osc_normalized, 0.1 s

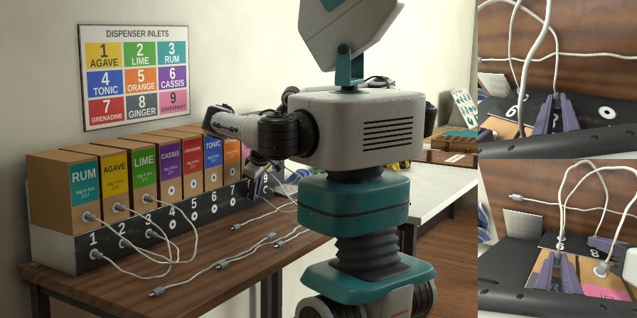R 656 -191 1008, 40 6 -92, -34 94 -9, 16. L 619 -96 902, 49 -20 -85, -31 87 -38, 16. Base. Camera -1018 1055 1451, 81 -54 -21, -55 -83 -1

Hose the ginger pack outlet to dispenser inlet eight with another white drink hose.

[0.000, 0.000, 0.000, 0.000, 0.000, 0.000, 1.00, 0.000, 0.000, 0.000, 0.000, 0.000, 0.000, 1.00, 0.003, 0.001, 0.002]
